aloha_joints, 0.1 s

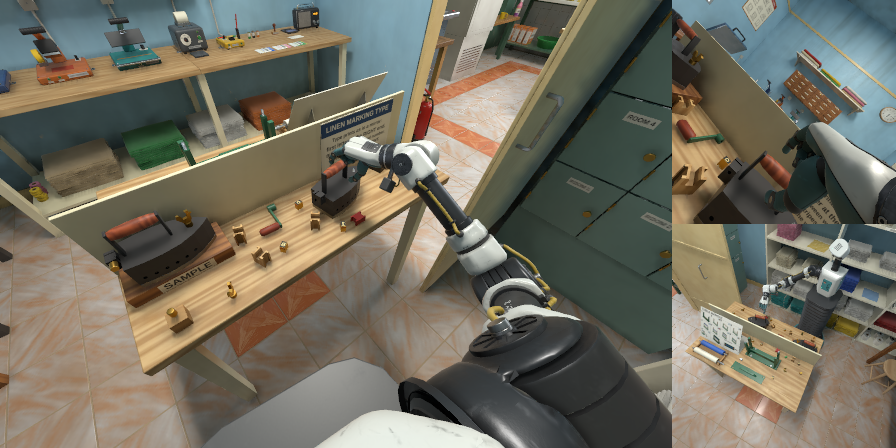R joints 18 46 105 71 -48 -27, 578 -341 179, 52 20 -83, 69 47 55, 39, tips 15 8 125, 15 81 126, 6 43 75, -10 40 66, -22 39 60. Torso joints 354. Base. Head -29 47. Camera 77 -43 613, 57 -32 -75, -48 -88 1
[0.308, 0.803, 1.830, 1.243, -0.833, -0.469, 0.41, 0.015, 0.008, 0.125, 0.015, 0.081, 0.126, 0.006, 0.043, 0.075, -0.010, 0.040, 0.066, -0.022, 0.039, 0.060, 0.354, 0.000, 0.000, 0.000, -0.498, 0.822]

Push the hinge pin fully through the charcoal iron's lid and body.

[0.278, 0.766, 1.887, 1.247, -0.904, -0.624, 0.26, 0.015, 0.019, 0.125, 0.015, 0.073, 0.125, 0.006, 0.043, 0.074, -0.010, 0.040, 0.066, -0.021, 0.039, 0.060, 0.354, 0.000, 0.000, 0.000, -0.498, 0.822]
